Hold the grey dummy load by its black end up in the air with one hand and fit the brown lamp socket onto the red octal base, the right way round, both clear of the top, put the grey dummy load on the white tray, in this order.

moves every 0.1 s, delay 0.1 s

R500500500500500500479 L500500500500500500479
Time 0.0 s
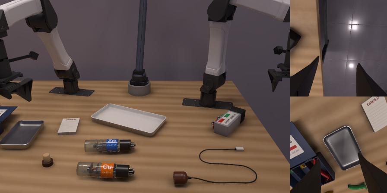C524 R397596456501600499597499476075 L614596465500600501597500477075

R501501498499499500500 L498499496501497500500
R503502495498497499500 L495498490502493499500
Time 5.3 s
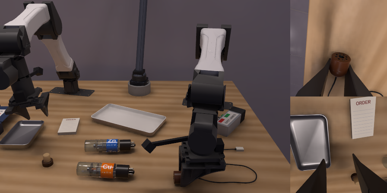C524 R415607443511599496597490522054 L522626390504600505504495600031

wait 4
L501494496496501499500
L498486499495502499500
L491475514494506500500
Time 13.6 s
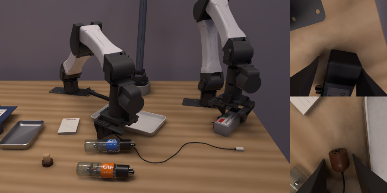C524 R466624446488599503539502592054 L577624470500600507573505432075

R504500506 L507498493
R502500508 L507498494498496496500
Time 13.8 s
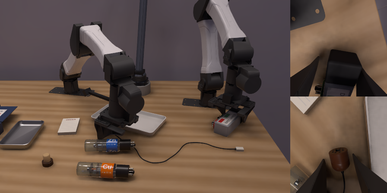C524 R467624445488599503540502592054 L578624470500600507574505433075

L505499496
R500500506
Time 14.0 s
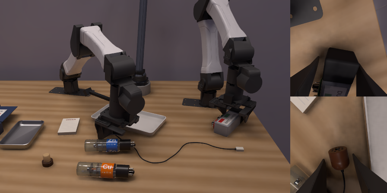C524 R467624446488599505541501591054 L579623469502600506575503434075

R500500504502501500460 L503499498499499498460
R500500503502501499460 L502499498499499498460
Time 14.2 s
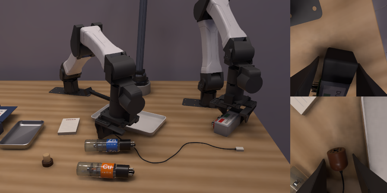C524 R467624446488599505541500591052 L579623469502600507575503434072

R501500503502501499460 L503499498499499498460
L503499497499499498490
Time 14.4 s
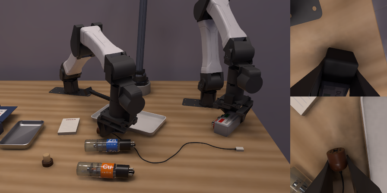C524 R467624446488599505541500591031 L579623469502600507575503434049

L503499498499499498490
R500501503501501500500 L503499497499499499490
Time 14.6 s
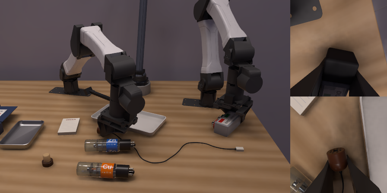C524 R467624446489599506541499591031 L579623469502600507575503434049

hold
hold
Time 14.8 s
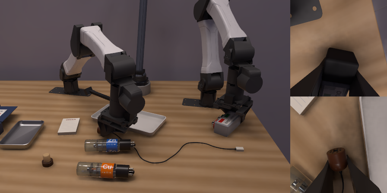C524 R467624447489599506541499591031 L579623469502600507576503435049

hold
L502500498
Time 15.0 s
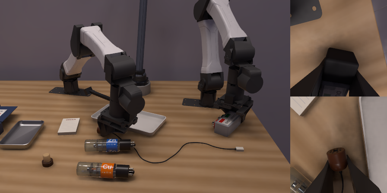C524 R467624447489599506541499591031 L579623469502600506576503435049

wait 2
R504493499498502497500 L499491499500499500500
R507483497495503494500 L494481500500498502500
R514467495490505489500 L481465498500493506500
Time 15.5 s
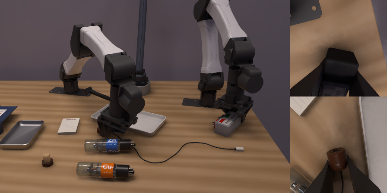C524 R467624447489599506542499591031 L579623468502600506576502435049

R522453493485509483500 L466455497501488510500
R531455493484514478500 L444455498504481516500
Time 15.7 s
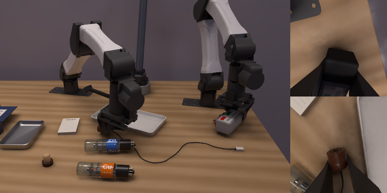C524 R468619446493600501543502590031 L578618466501600503576501436049

R539463494485519473500 L426460501507474520500
R546472496488523470500 L415465507511469523500
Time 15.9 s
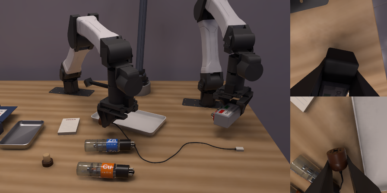C524 R472611446502600493548505588031 L571611463496600501579504439049

R551476496490525466500 L410466511515466525500
R555472496491525463500 L412466516519465525500
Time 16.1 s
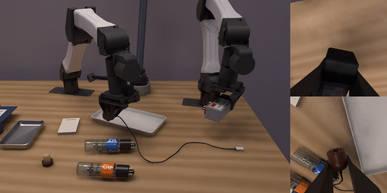C524 R476607446513598487557504582031 L560606463486599504584514448049

R556467496492524461500 L416467520522464524500
R558460497493523459500 L424473523525465524500
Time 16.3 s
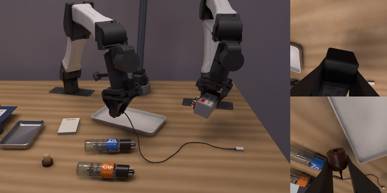C524 R482604447525595481566498575031 L549602464475596507588526460049

R557456498495521458500 L432478524526466523500
R554457496498521457500 L439481525528467523500
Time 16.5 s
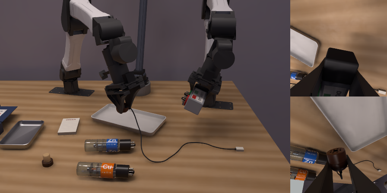C524 R488600447538589474572489568031 L539599468464593513590538476049

R548461493500521457500 L444481525530469522500
R542470487502521458500 L448479523531470521500
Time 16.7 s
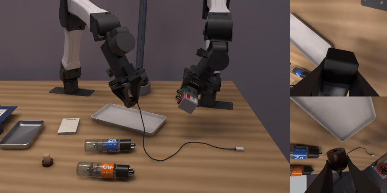C524 R494595447550581469575477561031 L532597472454587518588547495049

R537478483504522458500 L451476520532472520500
R531482480506522458500 L455473517533473519500
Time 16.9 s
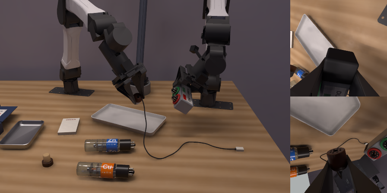C524 R498593447559573465576463553031 L525596476445580524584553513049

R527481480507521458500 L459470514535475518500
R522477484507520457500 L463468512536476518500
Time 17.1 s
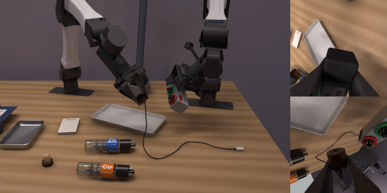C524 R500594445566564461575449543031 L520594479437573528578555530049

R519473489507518457500 L466467510537477517500
R519474500505515460500 L471467509536479516500
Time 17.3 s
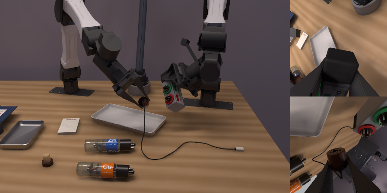C524 R502595444571555456570436532031 L516591481430564533571553546049

R522477510503513464500 L475468506534482514500
R522479515501509472500 L480471503528485512500
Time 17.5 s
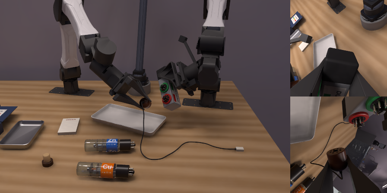C524 R503595445575546453561424524031 L512588483424555536563548561049

R520481514 L485476500522489510500
R514480506
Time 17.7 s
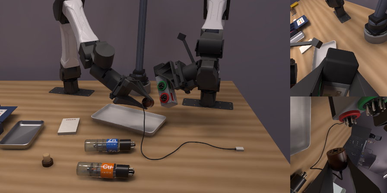C524 R506595449578539452553417519031 L510585484420548537558541570049

R509483500 L493486497509495507500
hold
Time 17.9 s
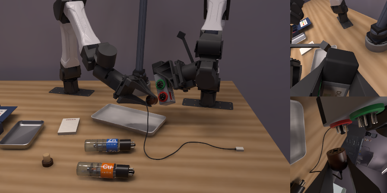C524 R508594451580534450548415520031 L509583484418544538555538575049

hold
L497493499
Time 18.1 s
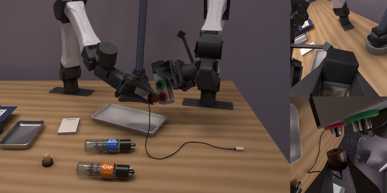C524 R509592450580532449547414520031 L509583484417542538553537576049

hold
R501494498
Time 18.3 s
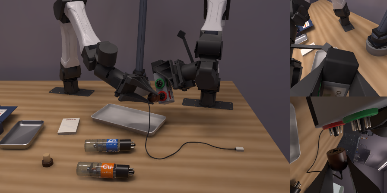C524 R509592450580531449547414520031 L508583484417542538553537576049

R503494501498502498500
R505494504497502499500
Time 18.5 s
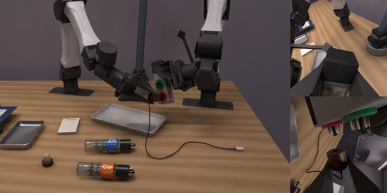C524 R509592450580531449546414520031 L508583484417542538553537576049

R507494507496503499500
R508493508496503499500
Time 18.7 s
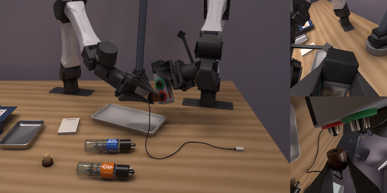C524 R510592451580531449547414521031 L508583484417542538553537576049

R506493506496503499500
R504493503
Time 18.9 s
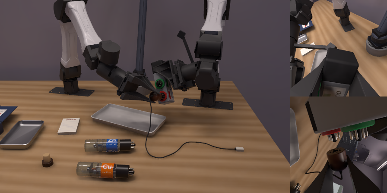C524 R511592453580531448547415521031 L508583484417542538553537576049

R503493500497503499500
hold
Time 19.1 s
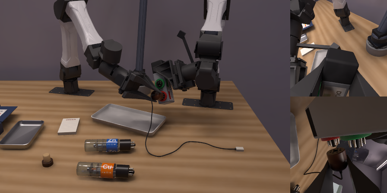C524 R512592454579531447548415522031 L508583484417542538553537576049

hold
R500495498
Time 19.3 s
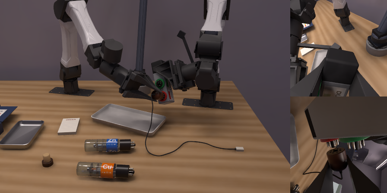C524 R512592454579530446548415522031 L508583484417542538553537576049

hold
R499495502499502498500
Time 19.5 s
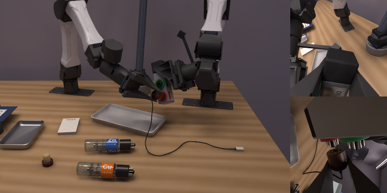C524 R512591454578530446548415522031 L508583484417542538553537576049

R497496505499503498500
R497496506
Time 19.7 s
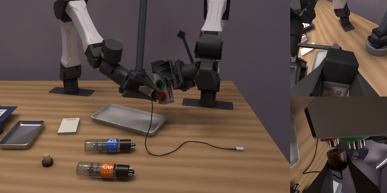C524 R512592455578531446548415522031 L508583484417542538553537576049

R497495504499503497500
R498494501
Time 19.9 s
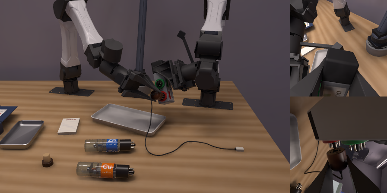C524 R511592456578531445549415521031 L508583484417542538553537576049

hold
hold
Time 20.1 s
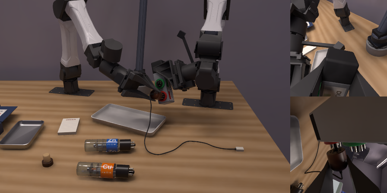C524 R511592457577531445548415521031 L508583484417542538553537576049

R501493498
hold
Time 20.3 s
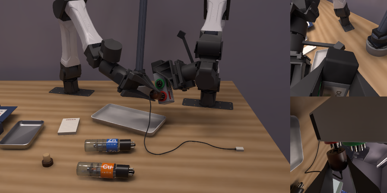C524 R511592457577530444548415521031 L508583484417542538553537576049

R499493501499503498500
R498493502500504497500
R497493502
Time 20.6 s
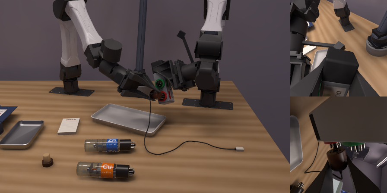C524 R511592457577530444548415520031 L508583484417542538553537576049

R498494500
hold
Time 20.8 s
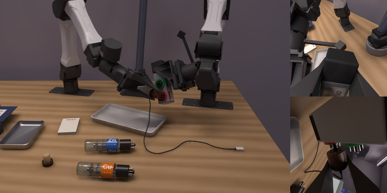C524 R510592458576530443548414519031 L508583484417542538553537576049

hold
R499493501499502497500
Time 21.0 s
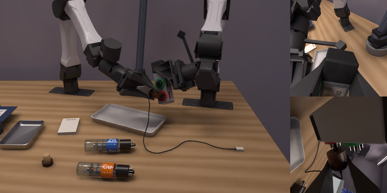C524 R510592458576530443548414519031 L508583484417542538553537576049

R497492503
R497492503499502497500
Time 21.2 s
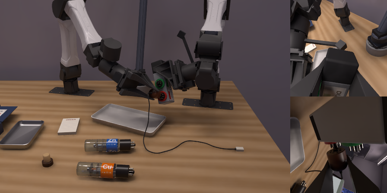C524 R510592458576530442548414518031 L508583484417542538553536576049

R499493501499502497500
hold
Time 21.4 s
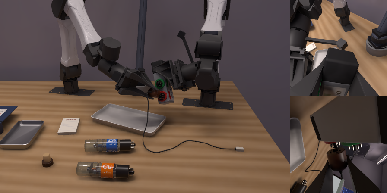C524 R509591459576530442547414518031 L508583484417542538553536577049

hold
R500497499499499500500
R500499498499497501500
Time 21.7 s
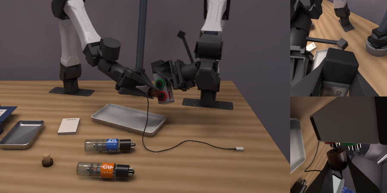C524 R509591459576529442547414518031 L508583484417542538553536577049

R504501495499495503500
R510504493500493503500
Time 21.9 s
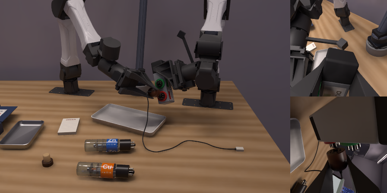C524 R509591458576529442547414518031 L508583484417542538553536577049

R513508494501492504500
R513509497501493504500
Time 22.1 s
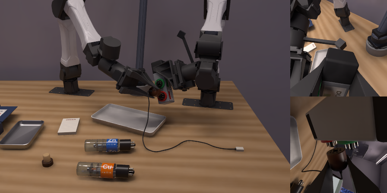C524 R510590456577529443547414520031 L508583484417542538553536577049

R509508500
hold
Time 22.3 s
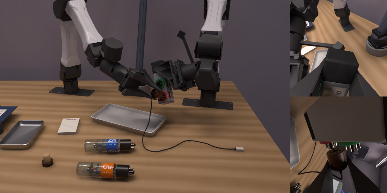C524 R512591455578530445548415521031 L508583484417542538553536577049

hold
hold
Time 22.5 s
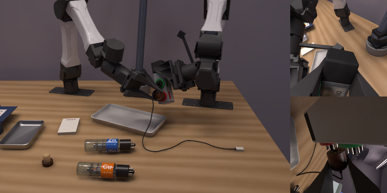C524 R513592455578531446549415522031 L508583484417542538553536577049

R499503501
R498503500
R498504500501498501500
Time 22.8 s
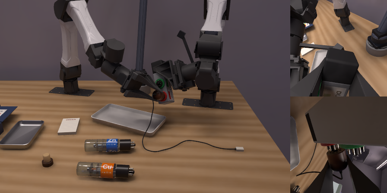C524 R513592455578531446549415522031 L508583484417542538553536577049

hold
hold
